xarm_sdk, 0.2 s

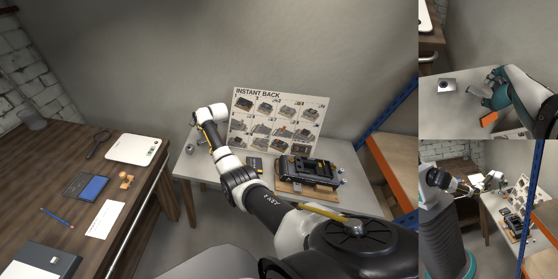R 654 -290 920, 0 0 -100, 100 4 0, 35, tips 15 22 124, 24 72 125, 6 72 125, -10 40 66, -21 39 60. Base. Head -26 46. Camera 66 -39 1537, 63 -30 -72, -44 -90 0
arm.set_servo_cartesian([654.5, -289.8, 920.1, 179.8, -0.1, 92.2])
arm.set_gripper_position(309)
arm.move_thumb(15.1, 21.9, 124.2)
arm.move_index(23.8, 71.8, 125.3)
arm.move_middle(6.3, 71.7, 125.1)
arm.move_ring(-9.6, 40.4, 66.4)
arm.move_little(-21.1, 38.9, 60.0)
base.move(0.0, 0.0, 0.0)
head.move(-25.8, 45.7)

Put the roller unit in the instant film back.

arm.set_servo_cartesian([654.5, -290.4, 895.4, 179.8, -0.1, 92.2])
arm.set_gripper_position(313)
arm.move_thumb(14.5, 21.3, 124.1)
arm.move_index(24.2, 71.9, 124.9)
arm.move_middle(6.3, 71.9, 125.2)
arm.move_ring(-9.7, 40.5, 66.4)
arm.move_little(-20.8, 38.9, 60.1)
base.move(-0.1, -0.1, 0.0)
